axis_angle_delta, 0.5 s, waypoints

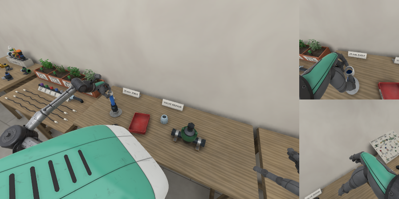R 441 -331 315, 61 70 -37, 79 -54 28, 96, tips 15 -12 123, 21 106 124, 4 106 125, -13 107 122, -28 104 102. L 452 479 185, 35 -37 -86, -73 -69 1, 19, tips 17 -23 107, 17 -69 108, 6 -45 64, -10 -42 58, -22 -41 53. Base. Camera 80 -144 748, 57 46 -68, 60 -80 -4

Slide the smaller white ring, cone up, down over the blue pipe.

right position: 0.0 0.0 0.0
left position: 0.0 0.0 -3.2; rotation: 0.88 -0.48 0.00 1.2; gripper: 0.4; thumb: 0.0 -0.3 -0.2; index: 0.1 0.6 -0.2; middle: 0.0 0.0 0.0; ring: 0.0 0.0 0.0; little: 0.0 0.0 0.0
